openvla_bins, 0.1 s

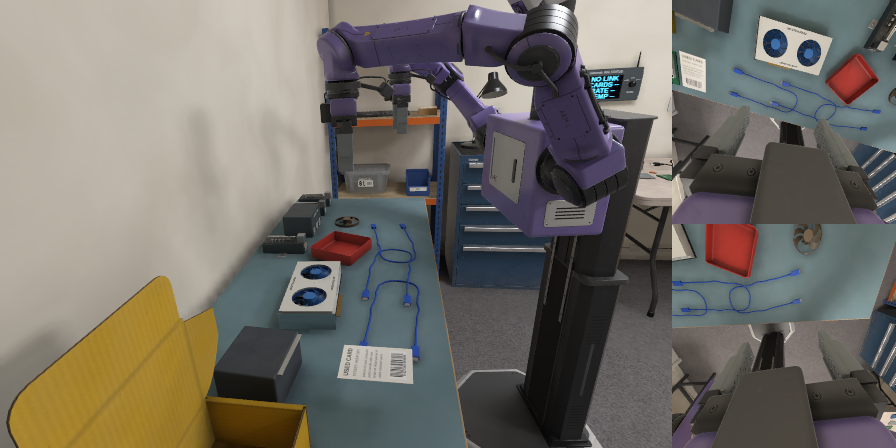R 192 -292 1133, 6 93 37, 3 -37 93, 94. L 21 -134 784, 6 93 37, 3 -37 93, 94. Base. Camera 507, -6 -93 -37

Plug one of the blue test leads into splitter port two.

127 133 131 128 133 130 247 128 128 128 128 128 128 255 128 128 128
